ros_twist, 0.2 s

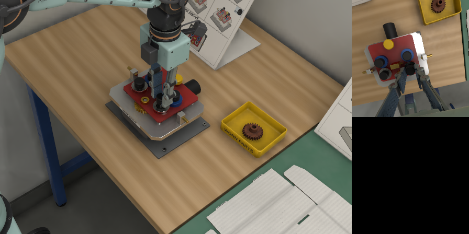R 500 49 132, 1 0 -100, 12 -99 0, 25. Base. Camera 56 -583 939, 40 52 -75, 83 -56 6

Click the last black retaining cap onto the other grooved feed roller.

twist: {linear: {x: -0.001, y: -0.001, z: -0.008}, angular: {x: 0.00, y: 0.00, z: 0.00}}
gripper: {position: 0.014}
cmd_vel: {linear: {x: 0.000, y: 0.000}, angular: {z: 0.00}}
